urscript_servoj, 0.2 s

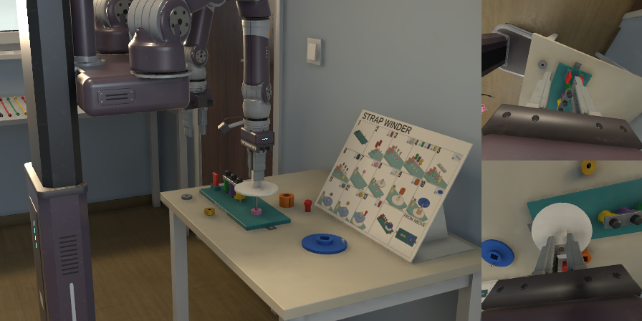R joints -29 64 12 102 -11 2 40, 365 -23 110, 0 -1 -100, 0 100 -1, 19. L joints 15 53 9 132 0 -15 -95, 300 256 173, 0 0 -100, 98 19 0, 37. Torso joints 839. Base. Camera -356 -1497 629, 40 87 -28, 91 -42 0
servoj([-0.5012, 1.1197, 0.2104, 1.7878, -0.1934, 0.0281, 0.6942]) # right
rq_move(203) # right
servoj([0.2699, 0.9312, 0.1601, 2.3111, 0.0060, -0.2587, -1.6558]) # left
rq_move(155) # left
set_torso([0.839])
set_base([0.000, 0.000, 0.0000])

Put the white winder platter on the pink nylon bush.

servoj([-0.5028, 1.1311, 0.2481, 1.7414, -0.2173, 0.0252, 0.7194]) # right
rq_move(254) # right
servoj([0.2699, 0.9320, 0.1601, 2.3103, 0.0060, -0.2586, -1.6558]) # left
set_base([0.000, 0.000, 0.0001])
